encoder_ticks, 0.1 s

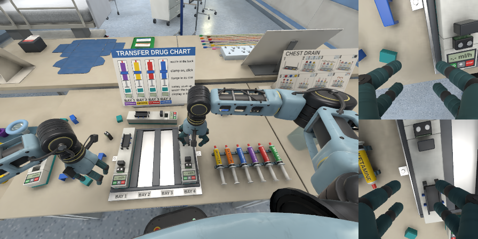R joints 73 48 -86 120 75 -88 3, 390 -138 109, 1 0 -100, 35 94 0, 48, tips 19 -32 131, 19 32 131, -19 31 131, -19 -31 131. L joints 62 67 -78 128 -103 92 -54, 339 243 100, -12 6 -99, -40 -91 -1, 47, tips 18 32 131, 19 -31 132, -19 -31 131, -19 31 131. Torso joints 679. Base. Camera 126 -17 612, 59 -14 -79, -24 -97 0
2877,2589,1066,3412,2901,1048,2080,48,19,-32,131,19,32,131,-19,31,131,-19,-31,131,2752,2813,1163,3504,876,3096,1438,47,18,32,131,19,-31,132,-19,-31,131,-19,31,131,679,0,0,2048

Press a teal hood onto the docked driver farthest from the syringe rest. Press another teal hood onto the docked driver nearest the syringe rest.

2888,2586,1068,3240,2919,1082,2043,48,19,-32,131,19,31,131,-19,31,131,-19,-31,131,2724,2909,1141,3456,850,3035,1173,47,18,33,131,19,-32,132,-19,-31,131,-19,31,131,678,0,0,2048
